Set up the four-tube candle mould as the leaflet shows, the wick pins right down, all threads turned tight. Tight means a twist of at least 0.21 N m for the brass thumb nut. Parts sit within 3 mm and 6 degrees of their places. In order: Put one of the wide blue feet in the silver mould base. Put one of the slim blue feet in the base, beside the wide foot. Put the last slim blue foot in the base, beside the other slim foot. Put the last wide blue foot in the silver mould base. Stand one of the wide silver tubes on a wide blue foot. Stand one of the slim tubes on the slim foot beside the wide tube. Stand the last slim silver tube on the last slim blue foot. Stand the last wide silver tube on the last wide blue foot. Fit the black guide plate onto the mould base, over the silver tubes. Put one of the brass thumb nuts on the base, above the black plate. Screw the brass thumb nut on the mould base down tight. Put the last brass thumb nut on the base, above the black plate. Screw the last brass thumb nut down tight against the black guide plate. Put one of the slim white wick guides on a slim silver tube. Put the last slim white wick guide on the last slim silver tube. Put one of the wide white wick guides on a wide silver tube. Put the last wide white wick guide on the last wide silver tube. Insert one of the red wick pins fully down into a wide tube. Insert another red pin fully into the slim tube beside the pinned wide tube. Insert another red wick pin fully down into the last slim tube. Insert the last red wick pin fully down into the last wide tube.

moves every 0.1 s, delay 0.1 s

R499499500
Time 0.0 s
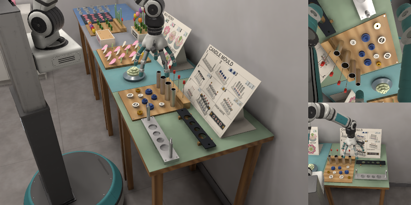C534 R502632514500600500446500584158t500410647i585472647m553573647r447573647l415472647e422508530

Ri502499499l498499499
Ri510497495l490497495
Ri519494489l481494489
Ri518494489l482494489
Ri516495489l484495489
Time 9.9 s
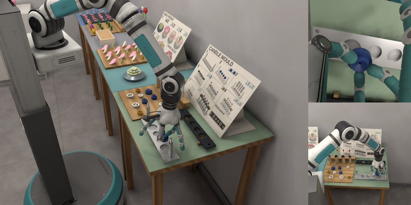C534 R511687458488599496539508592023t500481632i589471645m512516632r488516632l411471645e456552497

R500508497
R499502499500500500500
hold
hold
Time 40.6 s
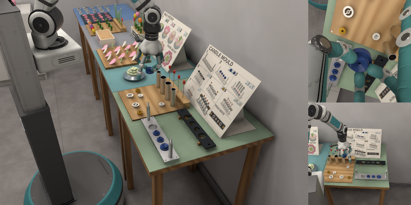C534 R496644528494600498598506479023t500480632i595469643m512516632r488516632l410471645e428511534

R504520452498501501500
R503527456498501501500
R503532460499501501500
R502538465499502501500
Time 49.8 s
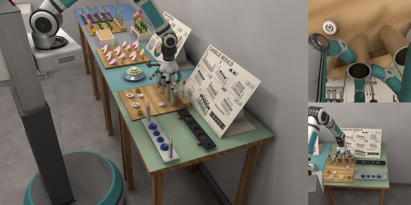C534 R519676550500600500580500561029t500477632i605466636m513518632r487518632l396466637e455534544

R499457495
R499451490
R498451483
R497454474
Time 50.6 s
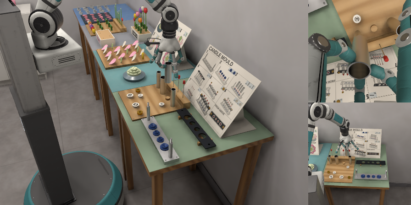C534 R518642534500600500580500560029t500477633i594469644m513518632r487519632l405469643e438517536

R495498447
R496505447500501500500
R496510448
R496514449
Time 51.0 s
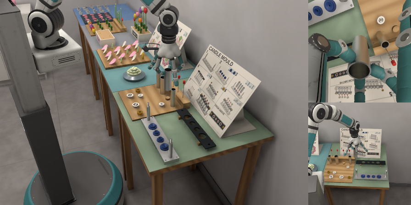C534 R516641511500600501581499559029t500477633i594469644m513518632r487519632l405469643e437517527

R495517450
R495519451499501500500
R495520452
R496522453
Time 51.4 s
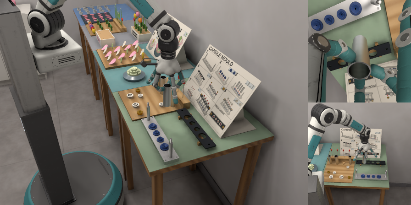C534 R514649489500600501581500558029t500477633i594469644m513518632r487519632l405469643e440522517

R496525454
R496526455499501500500
R496526459
R496525464
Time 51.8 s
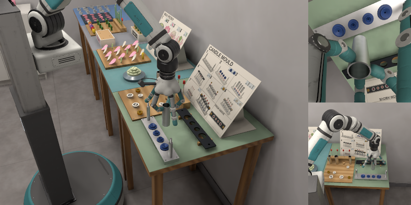C534 R513660469500600501582500558029t500477633i594469644m513518632r487519632l405469643e445531506

R496522473t500505496m498497498r502495497
R498517482
R499510491
R499503497
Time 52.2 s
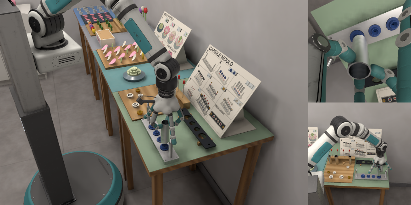C534 R512670456500600500582500557029t500477632i594469644m513518632r486518632l405469643e448540498

hold
hold
hold
R498502501500500499500
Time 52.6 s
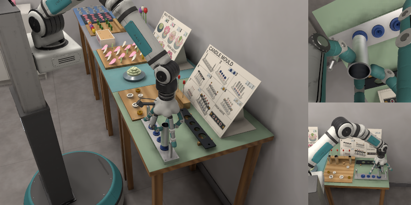C534 R512671455500600500582500557029t500477632i594469644m513518632r486518632l405469643e448541497

R498506502
R498506502
R499505501
R499505500
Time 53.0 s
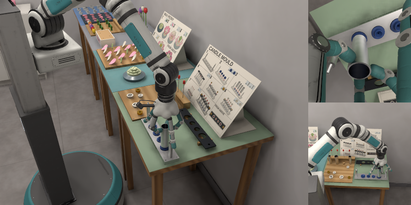C534 R512673456501600500582500557029t500477632i594469644m513518632r486518632l405469643e449541497

R499505500
R499503500
R499502501
hold
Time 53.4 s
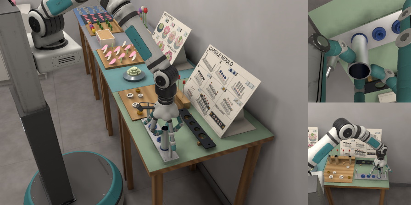C534 R512676456500600500582500557029t500477632i594469644m513518632r486518632l405469643e449543496

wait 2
Rt500503498i504499497m498498499r502497498l496499497
Rt500501500i502499499m499499500r501499500l499500499
Rt500499500i501500500m501500500r500501500l499500500
Rm501501500
Rt500499500r499501500
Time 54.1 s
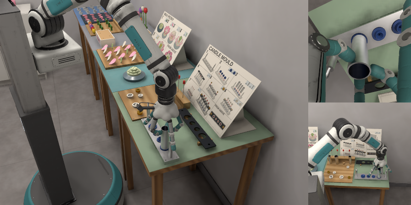C534 R512676456501600500582500557031t500476632i594469644m514518632r486519633l407470644e449543496

Rm501501500
Rt500497500i504498497m502503500r497503500l495498497
R499499500t500496500m502503500
Rt500497500i505498496l495498497
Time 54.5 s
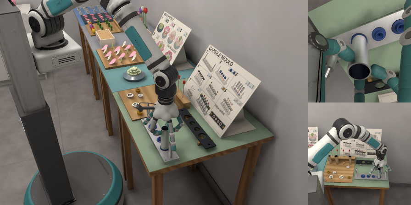C534 R512676456500600500582500557035t500474632i596469643m515520632r484521632l403469642e449543496

Ri510497493r500501500l491497493
R499498500i512496491l490497492
R499491501i511497491m500501500l493498494
R499482502
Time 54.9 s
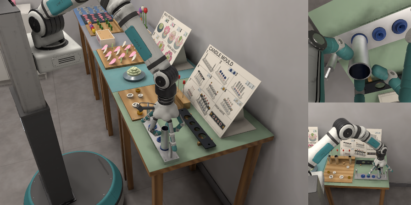C534 R512676456500600500582500557039t500472632i607465635m516522632r484522632l396466637e449543496

R500478506i504499496l496499497
R501479512
R503481525500501500500i504499497l490497491
R505484539i504499496l493498494
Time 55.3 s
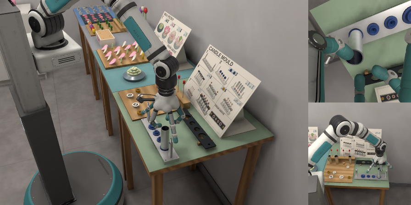C534 R512667459501600500582500557040t500472632i608465634m516523632r484522632l393465635e447538499

R507487548500501500500l496499497
R507490552i503499497l497499497
R507493553501502500500
R508495553501502500500
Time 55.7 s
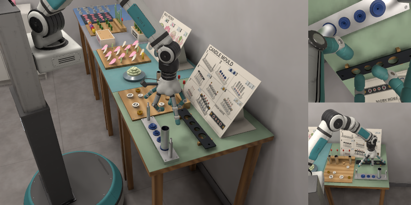C534 R516662480501600500583500556040t500472632i612464630m516523632r484522632l388464630e447531509

R508497553
R507499554500501500500
R507501554500502500500
R507503553
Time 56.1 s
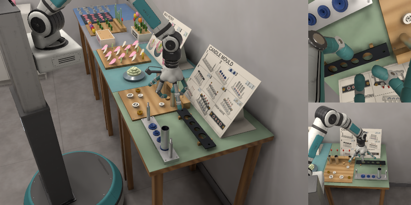C534 R520662504500600499584500554040t500472632i613464629m516523632r484522632l387464629e448528520

R507507552501501500500
R507510551501502500500
R506515545
R504518536
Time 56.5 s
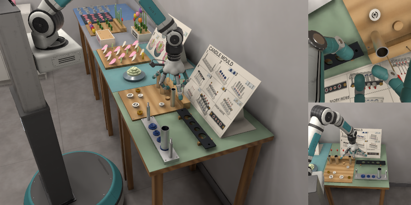C534 R524665526500600500586500551040t500472632i613464629m516523632r484522632l387464629e452530531

R502518522
R501516511
R500509504
hold
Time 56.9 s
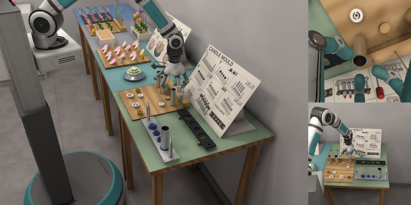C534 R525673535500600500586500551040t500472632i613464629m516523632r484522632l387464629e456535536

hold
hold
R499506499t500502500m499499500r501499500
R499512499t500505500m497496500r503496500
R499512499
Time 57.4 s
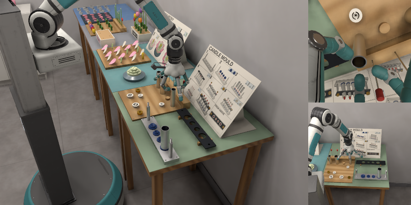C534 R525674535500600500586500551039t500472632i613464629m516523632r484522632l387464629e457536536

R499508500t500504500m497496500r503496500
Rt500504500m497496500r503496500
R498500500m497496500r503496500
Rt500504501m497496500r503496500
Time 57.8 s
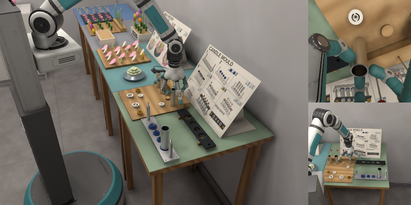C534 R525679535500600500586500551028t500478632i613464629m513518633r487518633l387464629e459538536

Rt500504501m497496500r503496500
Rt500499500m500499500r500499500
Rt500501498i498500502m499498498r501498498l502500502
Rt500504496i494502505m498497496r502497496l506502505
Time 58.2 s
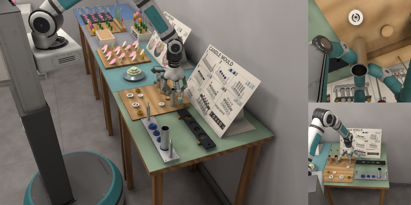C534 R525678535500600500586500551023t500480633i613464629m511515633r489515634l387464629e459538536

R500499500t500506496m497496496r503496496
R500492500i494502505r503497497l506502505
R499484499i494502505m497497498l506502505
R497479493i494502505l506502505
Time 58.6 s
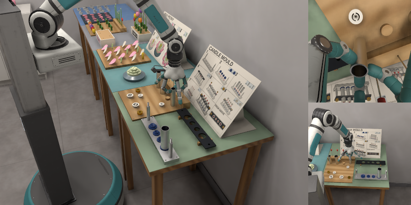C534 R525677535500600500586500551021t500480632i607466634m511515632r489515632l393465634e458538536

R494478484i494502504r503496498l506502504
R492478471500501500500i494502504l506502504
R489480459500502500500i493502504m497496498l506502504
R487483452500502500500i493502504l507502504
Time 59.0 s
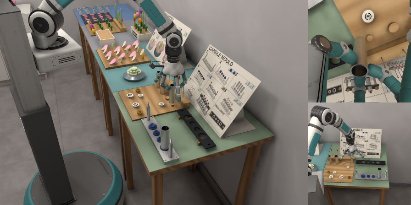C534 R523668526501600500586499551021t500481632i599468640m511515632r489515632l401468640e453532533

R486486450500502501500i493502504
R487489449500502501500
R487493448499502500500i495501502l504501502
R486495448499502500500
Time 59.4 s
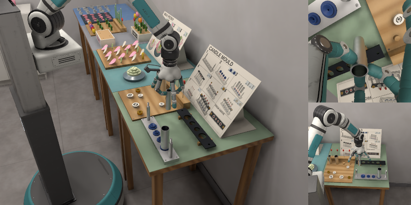C534 R517662504500600501588500548021t500481632i592470644m511515633r489515632l407470643e448528523

R486497448500502500500
R486501448500503500500l503501501
R486505449
R488511455499502500500
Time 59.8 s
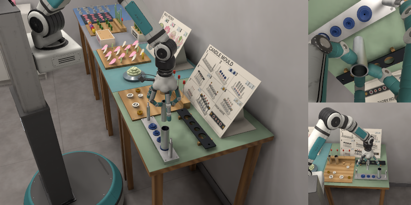C534 R511663481500600501589500545021t500481632i589471645m511515633r489515632l410471645e445528512

R490516464
R493518478
R496515490
R498508497
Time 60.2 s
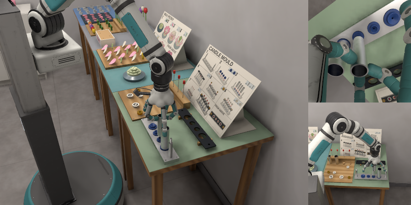C534 R508670467500600501590500544021t500481632i589471645m511515633r489515632l411471645e446533503

R499502500
hold
hold
R500502501501500499500
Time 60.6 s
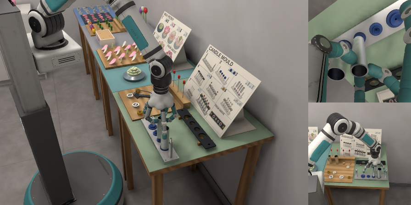C534 R508671467500600500590500544021t500481632i589471645m511515633r489515632l411471645e447535502

R500505501
R499506500501500500500
R499504501
R499504501
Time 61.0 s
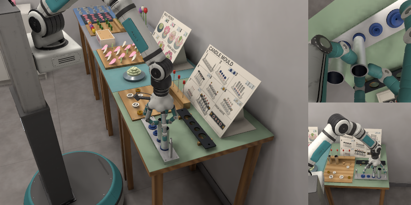C534 R508674467500600502590499544021t500481632i589471645m511515633r489515632l411471645e447536501

R499504501
R499504500
R499502500
R499501500
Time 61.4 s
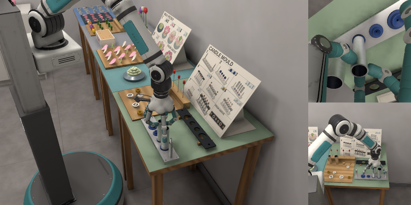C534 R508676467500600502590499544021t500481632i589471645m511515633r490515632l411471645e448538501

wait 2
Rt500503498m498497497r501497498
Rt500501499m499499499r501499499
Rt500499500m500501500r500501500
Rr500501500
Rt500499500m501501500r499501500
Rt500499500m501501500r499501500
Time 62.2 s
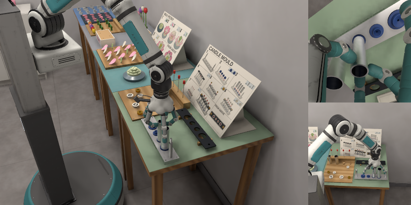C534 R508676467500600502590499544023t500479632i589471645m511516633r489516632l411471645e448538501

R499499501t500497500m502503500r498503500
Rt500494500i508498496m504505500r496505500l492497496
Rt500496500i513496493m503504500r497504500l487496492
Ri513496492l487496492
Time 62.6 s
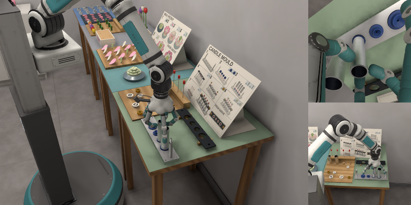C534 R508676467500600502590499544032t500475632i592470643m514519632r487519632l408470644e448538501

R499497500i513496491l487496491
R499490500i511496491l490497493
R499483501t500501501
R499479507i506498495l494498496
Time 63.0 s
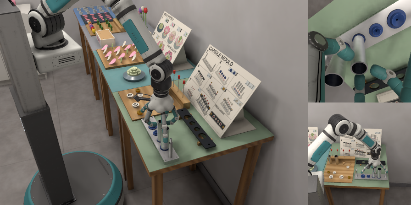C534 R508673467501600502590499544035t500474632i608465633m515521633r485520632l393465634e448537501

R499479514l495498496
R499480527500497500500
R499481539500494500500i501500499
R498482548500491500500l499500499
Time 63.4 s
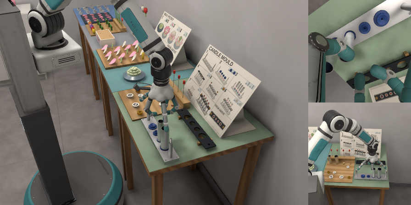C534 R508665476501600501589499546034t500475633i612463629m515521633r485520632l388463630e445530506

R498484552500490500500
R498486554500489500500
R499488555500489500500
R499490555500489500500
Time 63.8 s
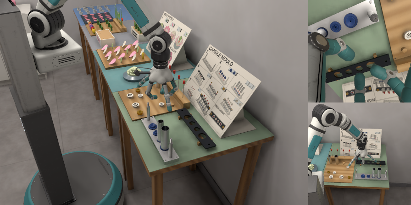C534 R508659498500600501580499559034t500475633i612463629m515521633r485520632l387463629e441523518

R498491555501489500500
R498493555501489500500
R498494555500489500500
R498496555500489500500
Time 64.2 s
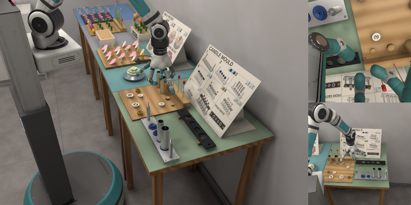C534 R508655522500600501570499572034t500475633i612463629m515521633r485520632l387463629e439518529

R499497555501489500500
R499499554501489500500
R499501554500489500500
R498505554500489500500
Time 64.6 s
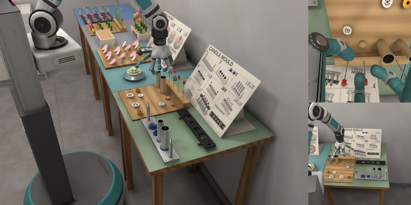C534 R508655546500600500557500582034t500475633i612463629m515521633r485520632l387463629e438517540

R498508554501489500500
R498513552501489500500
R499519549500490500500
R499526540500493500500
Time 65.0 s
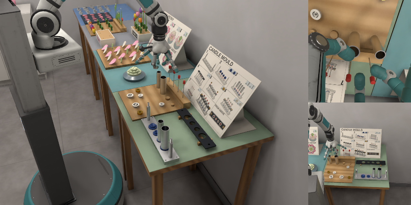C534 R507660570500600500542500591034t500475633i612463629m515521633r485520632l387463629e441521551

R499530529
R499527516
R499520506
R499510501
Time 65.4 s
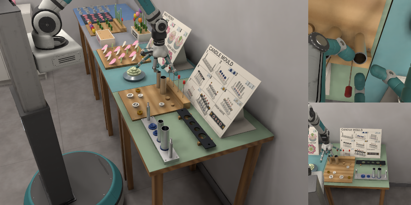C534 R507672581500600499538501592034t500475633i612463629m515521633r485520632l387463629e447529560

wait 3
R500499499
hold
R500499498
R500499498
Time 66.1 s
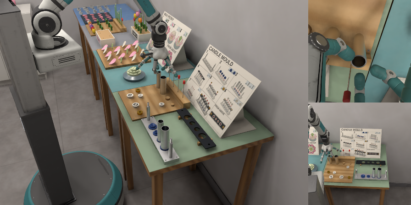C534 R508674581500600500538500592034t500475633i612463629m515521633r485520632l387463629e449530560

R500499498
hold
hold
hold
R499506499t500504500m498497500r502497500
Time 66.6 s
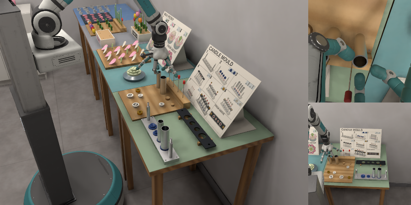C534 R508673581500600500538500592034t500475633i612463629m515521633r485520632l387463629e449530560

R499512499t500505500m497496500r503496500
R499512499501499500500t500505500
R500508499t500505500m497496500r503496500
R500504499t500505500m497496500r503496500
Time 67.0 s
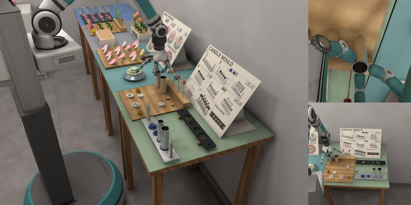C534 R508678581500600500538500593026t500479633i612463629m513518633r488517633l387463629e451533561

Rt500500499m500499500r503496500
Rt500501499m499499499r501499499
Rt500503497i498501502m498497497r501498497l503501503
Rt500506496i496502504m497496497r502498497l506502505
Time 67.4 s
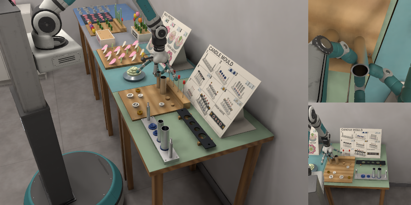C534 R508679581500600501537500593023t500480633i612463629m512516633r489515633l387463629e451534561

R499498499t500504497i494502505m498497498r501498498l506502505
R499492499t500504498i494502505l506502505
R499484499i494502505l506502505
R499472499i494502505r502497498l506502505
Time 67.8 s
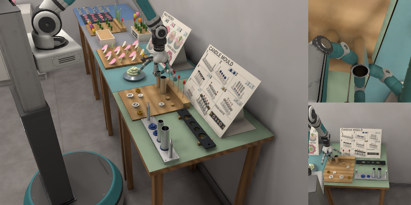C534 R508678581500600501537500593022t500482632i607465633m512516632r489515632l393465634e451533560

R499463497i494502504l506502504
R500455492i494502504l506502504
R499452486i493502504l506502504
R499453479t500505497i493502504m497496497l507502504
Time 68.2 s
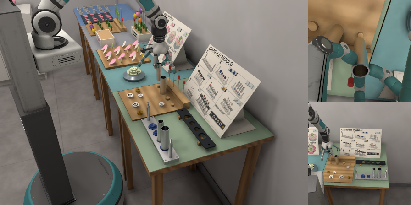C534 R508663580500600501537499593022t500482633i600468639m512516632r489515632l400468640e443524557

R499458472i493502504r503497498
R498466463i494502503
R498474456i495502503m497495497l503501502
R498483451499499500500i496501502l503501502
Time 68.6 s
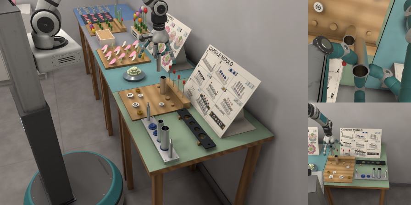C534 R507645568500600501537499593022t500482632i593470643m511516632r489515632l407470643e433515549

R498491449
R498498448l501500500
R498503448
R498507449
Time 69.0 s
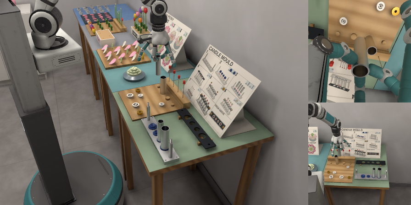C534 R506640546500600500537500593021t500482632i589471645m511516632r489515632l409470645e429511541

R498511449l501501500
R498514450
R498516451
R497517452
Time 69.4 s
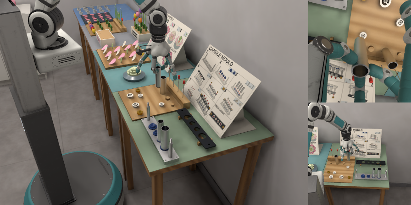C534 R506645524500600501537499593021t500482632i589471645m511516632r489515632l410471645e432513532

R497519452500499500500
R498520453
R497522454
R498524455
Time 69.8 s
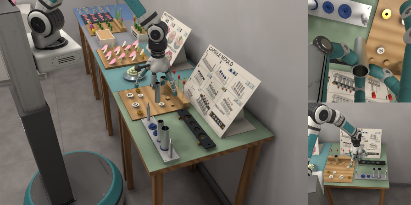C534 R505654503500600501536499593021t500482632i589471645m511516632r489515632l411471645e437518522

R498525457
R498524461
R498522468
R498518478
